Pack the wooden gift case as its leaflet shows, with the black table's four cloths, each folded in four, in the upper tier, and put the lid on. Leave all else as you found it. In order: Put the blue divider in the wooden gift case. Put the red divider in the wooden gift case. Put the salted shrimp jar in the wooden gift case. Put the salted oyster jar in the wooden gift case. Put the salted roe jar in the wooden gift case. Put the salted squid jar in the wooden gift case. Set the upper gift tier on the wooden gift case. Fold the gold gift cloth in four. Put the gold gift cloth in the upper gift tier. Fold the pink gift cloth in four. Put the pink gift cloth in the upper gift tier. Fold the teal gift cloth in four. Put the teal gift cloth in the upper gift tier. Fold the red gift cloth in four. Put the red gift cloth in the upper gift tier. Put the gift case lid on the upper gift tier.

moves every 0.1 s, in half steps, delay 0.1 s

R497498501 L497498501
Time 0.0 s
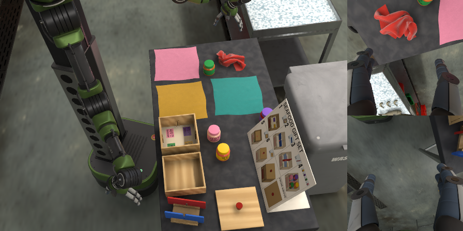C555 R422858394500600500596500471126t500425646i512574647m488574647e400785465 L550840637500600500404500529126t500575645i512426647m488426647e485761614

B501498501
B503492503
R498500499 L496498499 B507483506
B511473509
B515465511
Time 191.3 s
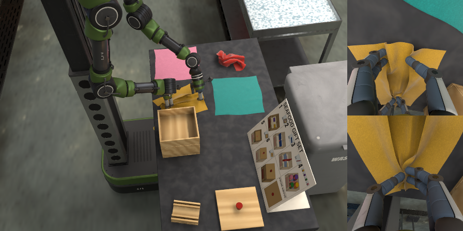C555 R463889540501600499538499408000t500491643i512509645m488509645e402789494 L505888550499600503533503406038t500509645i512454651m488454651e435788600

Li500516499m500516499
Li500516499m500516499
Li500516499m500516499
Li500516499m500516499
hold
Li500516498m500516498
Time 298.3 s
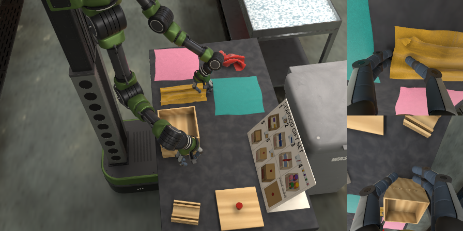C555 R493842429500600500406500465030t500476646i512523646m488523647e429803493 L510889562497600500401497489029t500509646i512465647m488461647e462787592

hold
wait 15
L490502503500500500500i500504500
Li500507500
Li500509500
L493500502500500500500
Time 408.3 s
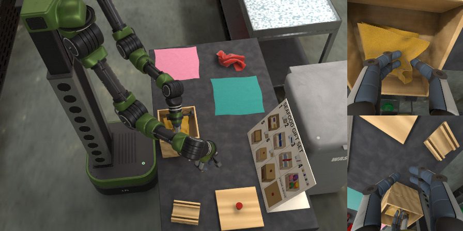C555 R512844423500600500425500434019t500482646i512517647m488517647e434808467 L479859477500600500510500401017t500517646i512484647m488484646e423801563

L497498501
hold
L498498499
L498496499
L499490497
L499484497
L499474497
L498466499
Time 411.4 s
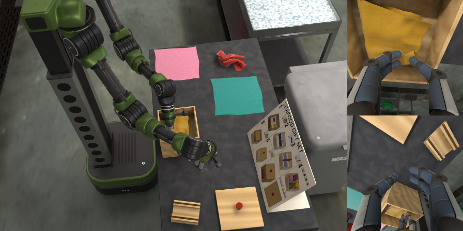C555 R512844423500600500425500434019t500482646i512517647m488517647e434808467 L471857477500600501511501401017t500517646i512484647m488484646e418804564

L497522503
hold
hold
L499486502
L501470503
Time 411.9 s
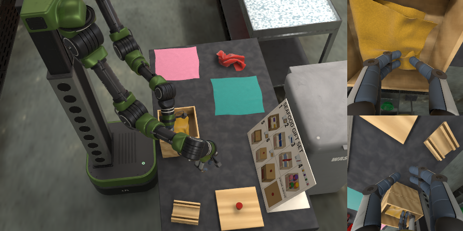C555 R512844423500600500425500434019t500482646i512517647m488517647e434808467 L470862477500600501511501401017t500517646i512484647m488484646e418804564

L502452505
L502442505
L502436505
L500438504
L500450504
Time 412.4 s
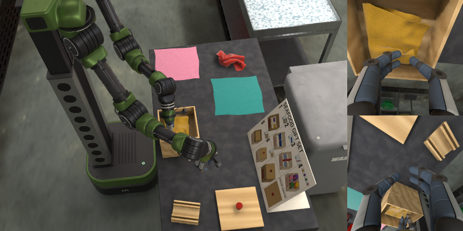C555 R512844423500600500425500434019t500482646i512517647m488517647e434808467 L471853477500600500511500401017t500517646i512484647m488484646e418804564

L499464504
L499478502
hold
hold
hold
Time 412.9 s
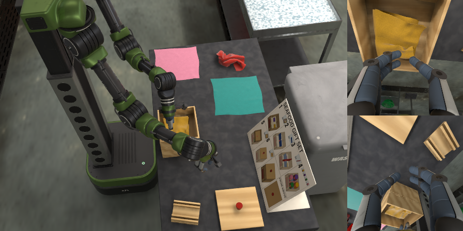C555 R512844423500600500425500434019t500482646i512517647m488517647e434808466 L472845477500600500511500401017t500517646i512484647m488484646e419803564

R496496516500498500500t500498500i500502500m500502500 L494498515t500502500i500498500m500498501
R496496533500494500500t500489500i500511500m500511500 L493498530t500511500i500490500m500489501
R496496563500488500500t500481500i500519500m500519500 L487498557t500519500i500481500m500481500
R493496587500482500500t500477500i500523500m500523500 L485498582t500524500i500476500m500476500
R493496611500478500500 L482498602500502500500
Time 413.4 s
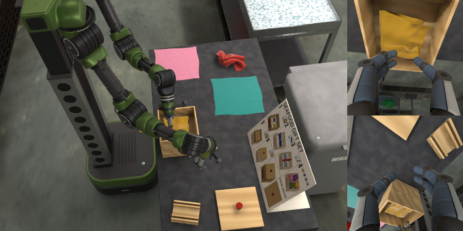C555 R512844427500600500427500432037t500472646i512526647m488526647e434809469 L471845481500600500511500401035t500527646i512475647m488475647e418806567

R491496622500474500500 L480500612
R492496627500474500500 L479500616
R492496627502474501500t500499500 L479500616
R492496627502474501500 L477502615
R492496627502474501500 L477506613
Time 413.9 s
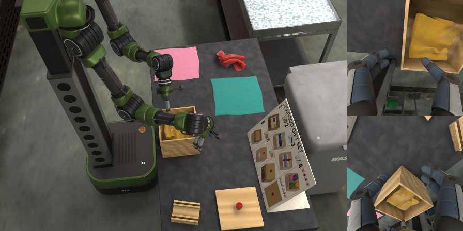C555 R511843455500600500441500419070t500456646i512542647m488542647e430814480 L468845507500600500510500401069t500544646i512457647m488457647e410815583

R491496629500474500500 L477512613502502501500
R491496629500474500500 L477518613504502501500
R489498628500474500500 L476526613
R489498628502474501500 L474530610506502500500
R489502628502474501500 L475532608506502500500
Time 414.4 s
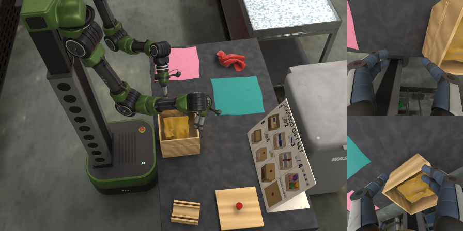C555 R510843482500600500458499409070t500456646i512542647m488542647e426817490 L464849531500600501509501400070t500544646i512457647m488457647e400821598

R490502626502476501500 L475532608506504500500
R487504627500476500500 L474532610506502500500
R487504627500476500500 L474532610506502500500
R487504627502476501500 L473532609506502500500
R488504626503476499500 L474532610506502500500
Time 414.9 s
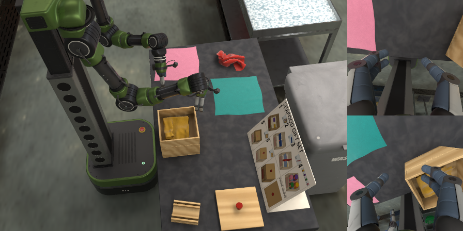C555 R509844509499600499475499403070t500456646i512542647m488542647e424818497 L459856554500600505508505400070t500544646i512457647m488457647e387823609

R488506626503476499500 L475532608506502500500
R486508625503478499500 L476532606506504500500
R487516623502482501500 L475534608
R487522621504486500500 L476534606506502500500
R488534619504488500500 L476538606506502500500
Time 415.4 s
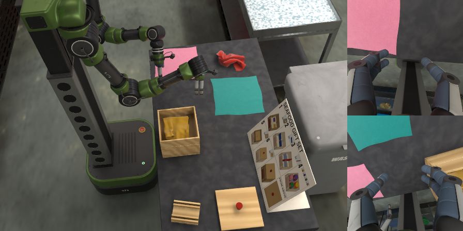C555 R507845533500600500490500400070t500456646i512542647m488542647e425818504 L455862575500600508505508400070t500544646i512457647m488457647e374822614

R489538617506490500500 L476542604508502501500
R489544617506492500500 L477546602508502501500
R489544615507494498500 L480548599508502501500
R489544615507494498500 L481550597
R489544615507494498500 L482546589506500500500
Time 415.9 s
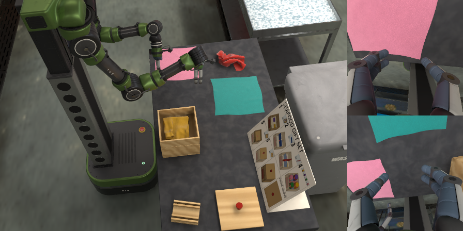C555 R506855561499600503498503400070t500456646i512542647m488542647e427817511 L451872600499599512504512401070t500544646i512457647m488457647e365820610

R489544617506494500500 L484536571506500500500
R489544617507494498500 L488524549
R488546615507496498500 L495512526
R488546613507496498500
R488548613506496500500 L499500502
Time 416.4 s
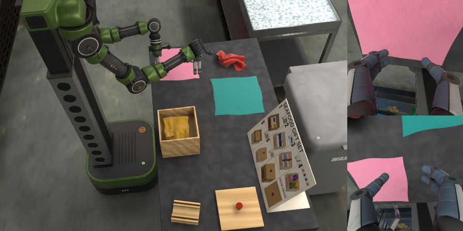C555 R504864584499600507502507400070t500456646i512542647m488542647e430814520 L449879612499599515504515401070t500544646i512457647m488457647e364820606

R489550611506498500500 L498500499
R489552605506498500500
R488548596
R491538576
R493526553
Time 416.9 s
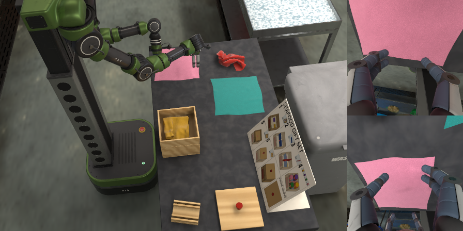C555 R503875608498599510504510401070t500456646i512542647m488542647e437807532 L449879613499599515504515401070t500544646i512457647m488457647e364820606

R497512526
R497504509503500499500
hold
hold
hold
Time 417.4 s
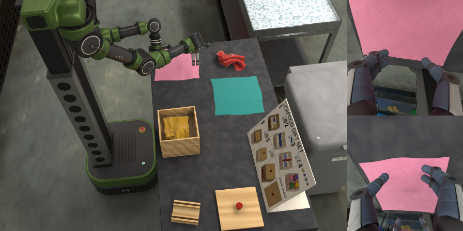C555 R502878615499599511504511401070t500456646i512542647m488542647e440803537 L449879613499599515504515401070t500544646i512457647m488457647e364820606

hold
hold
R500498496 L499498497
R500498494
hold
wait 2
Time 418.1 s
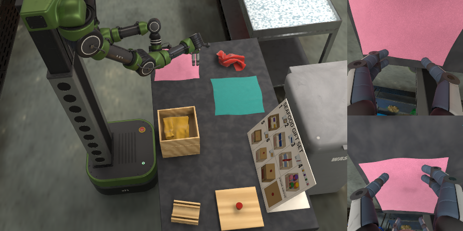C555 R502878614499599511504511401070t500456646i512542647m488542647e440804537 L449879613499599515504515401070t500544646i512457647m488457647e364820606

Lt500493500i500492500m500492500
Lt500480500i500487500m500487500
Lt500483502i500490501m500490501
Lt500484501i500493501m500493501
Lt500484500i500494501m500494501
Lt500483498i500493500m500494500
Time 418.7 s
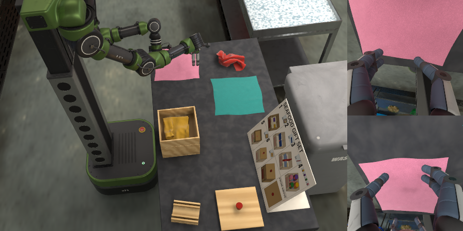C555 R502878614499599511504511401070t500456646i512542647m488542647e440804537 L449879613499599515504515401063t500526647i512445648m488445648e364820606

Li500493500m500493500
Li500493500m500493500
Li500494500m500494500
Li500494499m500494499
Li500493499m500493499
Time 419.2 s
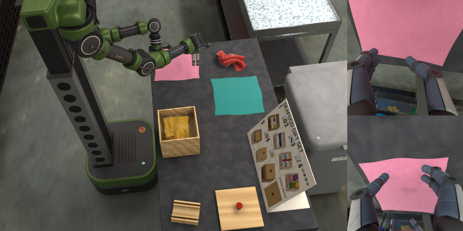C555 R502878614499599511504511401070t500456646i512542647m488542647e440804537 L449879613499599515504515401057t500510646i512436648m488436648e364820606

Li500493499m500493499
Li500495499m500495499
Rt500489500i500490500m500490500
Rt500489502i500486501m500487501
Ri500489502m500490502
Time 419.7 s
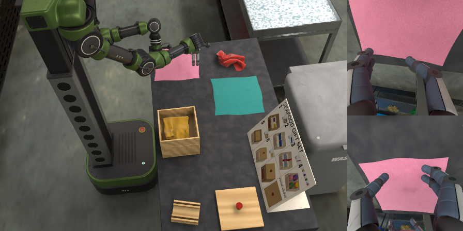C555 R502878614499599511504511401070t500454646i512541647m488541647e440804537 L449879613499599515504515401066t500509645i512426647m488427647e364820606

Rt500493502i500489502m500490502
Rt500491501i500488501m500489501
Rt500490500i500486499m500487500
Rt500489499i500485498m500486499
Rt500489498i500486498m500486498
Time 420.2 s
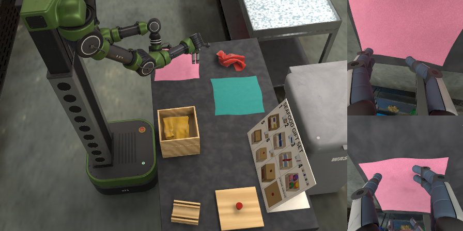C555 R502878614499599511504511401068t500437648i512522649m488523649e440804537 L449879613499599515504515401066t500509645i512426647m488426647e364820606

Rt500491498i500491498m500489498
hold
hold
R499504497 L499504497
R499512497 L499510497
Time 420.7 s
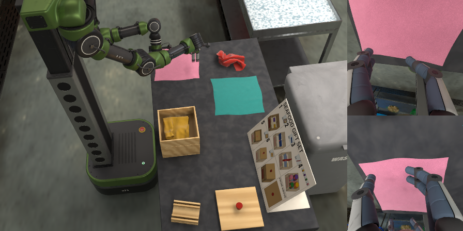C555 R502878614499599511504511401067t500425646i512509647m488509647e440804537 L449879613499599515504515401066t500509645i512426647m488426647e364820606

R499524497501500498500 L497522497
R499532497 L497532497
R498540499 L497540497
R499540497 L497540497
R499534497 L497532497
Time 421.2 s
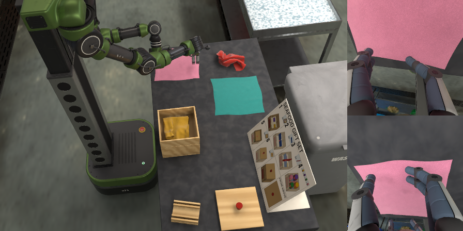C555 R503884614499599511504511401067t500425646i512509646m488508647e441802538 L449884612499599515504515401066t500509645i512426647m488426647e364820606

R501522498501500498500 L497524497503500499500
R499512497
hold
hold
hold
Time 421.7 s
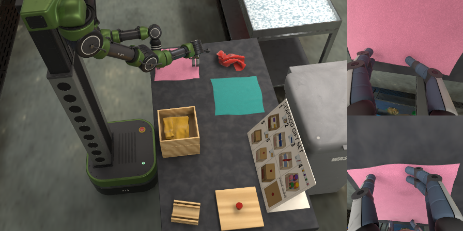C555 R503889614500599511504511401067t500425646i512509646m488508647e443800540 L449889612499599516504516401065t500509645i512426647m488426647e364820606

hold
Li500504500m500504500
Li500517505m500518505
R498498499 Li500521505m500521505
Li500521504m500521504
Li500521502m500521502
Li500521501m500521501
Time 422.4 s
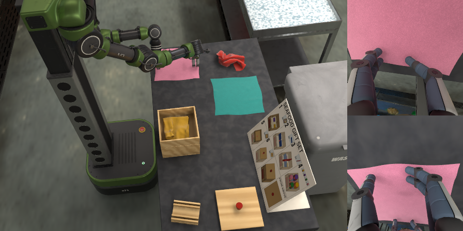C555 R503889614500599511504511401067t500425646i512509646m488508647e443800540 L449889612500599516504516401045t500509645i512446651m488446651e364820606

Li500521499m500521499
Li500521498m500521498
Li500521496m500521496
Li500519496m500519496
Li500515496m500514496
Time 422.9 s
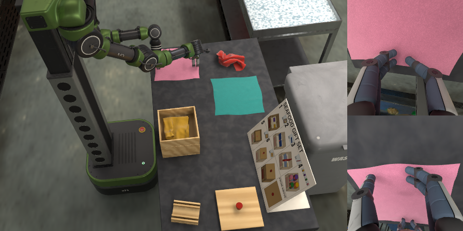C555 R503889614500599511504511401067t500425646i512509646m488508647e443800540 L449889612500599516504516401014t500509645i512477650m488478650e364820606

hold
Lm500504499
Li500490500m500490500
hold
Li500480505m500480505
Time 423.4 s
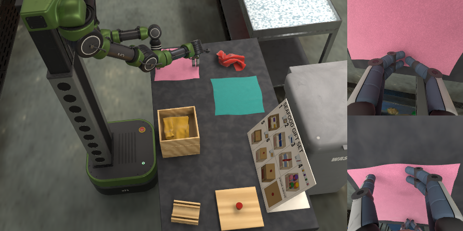C555 R503889614500599511504511401067t500425646i512509646m488508647e443800540 L449889612500599516504516401000t500509645i512491646m488491647e364820606

Li500480504m500480504
Li500479503m500479503
Li500479501m500479501
Li500479499m500479499
Li500479498m500479498
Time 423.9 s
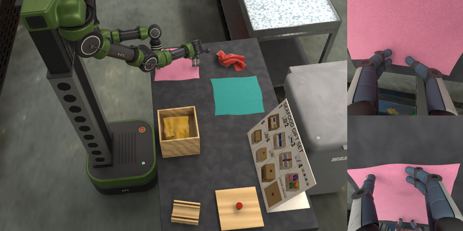C555 R503889614500599511504511401067t500425646i512509646m488508647e443800540 L449889612500599516504516401031t500509645i512461651m488460651e364820606

Li500480497m500480497
Li500485497m500485497
Li500488497m500488497
Li500491498m500491498
Li500493499m500493499
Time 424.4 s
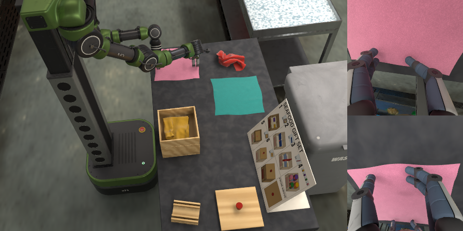C555 R503889614500599511504511401067t500425646i512509646m488508647e443800540 L449889612500599516504516401058t500509645i512434648m488433648e364820606

Li500495499m500496499
hold
L500502500498500499500
L500502500496500500500
L500504500494500500500
L500504500494500500500
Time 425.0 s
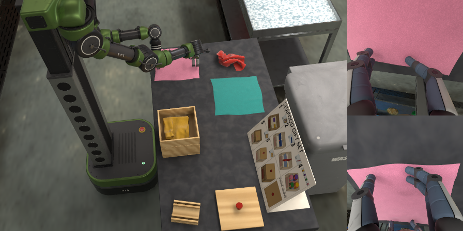C555 R503889614500599511504511401067t500425646i512509646m488508647e443800540 L449889612500599516504516401065t500509645i512426647m488427647e364820606

hold
hold
hold
Li500504500m500504500
Li500518505m500518505
Li500521505m500521505
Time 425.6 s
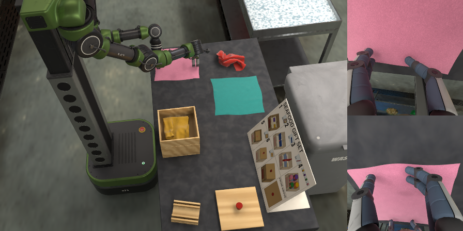C555 R503889614500599511504511401067t500425646i512509646m488508647e443800540 L449889612500599512504512401063t500508645i512427647m488428647e364820606

Li500521504m500521504
Li500521502m500521502
Li500521501m500521501
Li500521499m500521499
Li500521498m500521498
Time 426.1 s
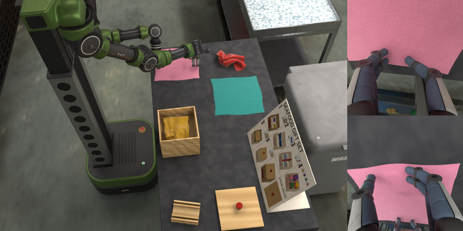C555 R503889614500599511504511401067t500425646i512509646m488508647e443800540 L449889612500599512504512401032t500508645i512458652m488459652e364820606

Li500521497m500521497
Li500520496m500520496
Li500518496m500519496
Lm500516496
hold
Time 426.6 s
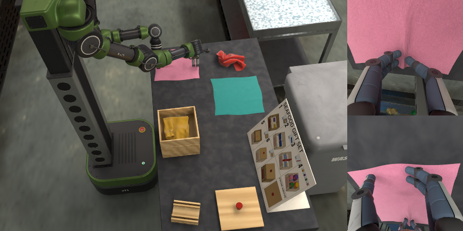C555 R503889614500599511504511401067t500425646i512509646m488508647e443800540 L449889612499599513504513401010t500509645i512484649m488480650e365820606

hold
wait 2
Rt500502500
Rt500504500
Rt500519505
Rt500531506
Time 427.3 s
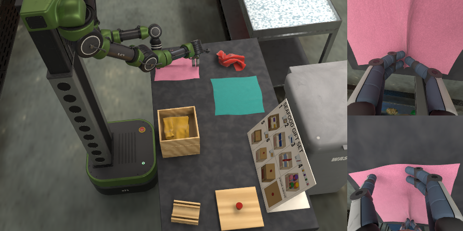C555 R503889614500599511504511401063t500428646i512509646m488508647e443800540 L449889612500599512504512401000t500508645i512492647m488491647e365820606

Rt500531504
Rt500531501
Rt500530497
Rt500529494
hold
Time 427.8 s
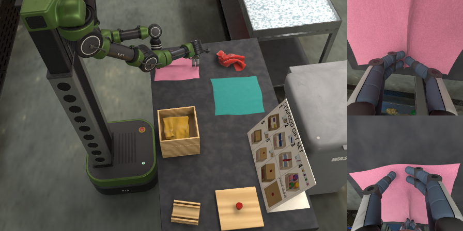C555 R503889614500599511504511401016t500476650i512509646m488508647e443800540 L449889612500599512504512401000t500508645i512492647m488491647e365820606

hold
hold
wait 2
R498496499 L498500499
R498492499 L498496499
R499490497 L500492500
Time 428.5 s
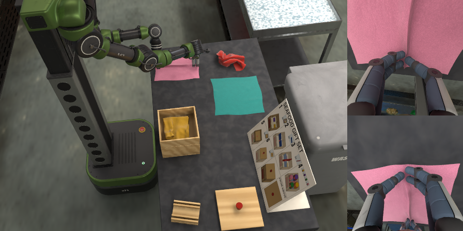C555 R503889614500599511504511401001t500490645i512509646m488508647e443800540 L449889612500599512504512401000t500508645i512492647m488491647e364820606

R499488497 L500488500
hold
hold
hold
hold
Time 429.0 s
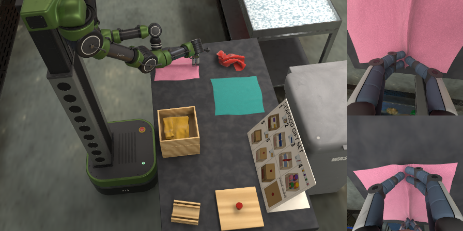C555 R503887614500599511504511401001t500490645i512509646m488508647e442801539 L449888612500599512504512401000t500509645i512492647m488492647e364820606

Li500491499m500490499
Li500488501m500487502
Li500480505m500480505
Li500480504m500480504
Li500479502m500479502
Li500479501m500479501
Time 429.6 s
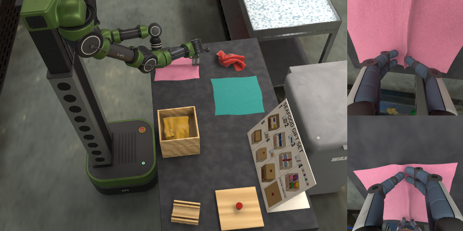C555 R503887614500599511504511401001t500490645i512509646m488508647e442801539 L449888612500599512504512401018t500509645i512474651m488473650e364820606

Li500479499m500479499
Li500479498m500479498
Li500480497m500481497
Li500485498m500486498
Li500489498m500489498
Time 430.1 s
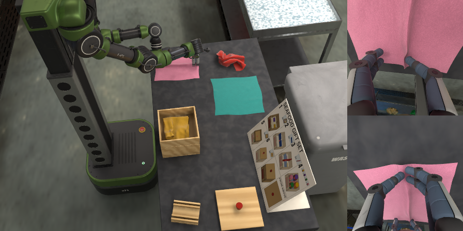C555 R503887614500599511504511401001t500490645i512509646m488508647e442801539 L449888612500599512504512401049t500509645i512443650m488442650e364820606

Li500491498m500491498
Li500492498m500492498
Rt500490500 Li500494499m500494499
Rt500485500
Rt500474504
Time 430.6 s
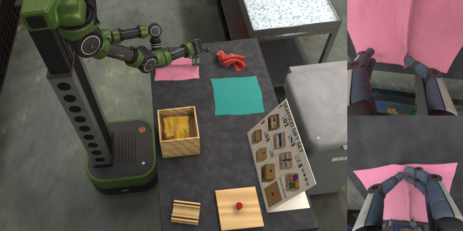C555 R503887614500599511504511401003t500489645i512509646m488508647e442801539 L449888612500599512504512401064t500509645i512427647m488427647e364820606

Rt500470504
Rt500470501
Rt500475499
Rt500481498
Rt500486499
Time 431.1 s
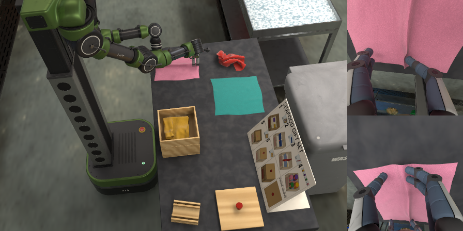C555 R503887614500599511504511401044t500448649i512509646m488508647e442801539 L449888612500599512504512401066t500509645i512426647m488426647e364820606

Rt500488499
Rt500489498
Rt500491498
hold
Rt500497499
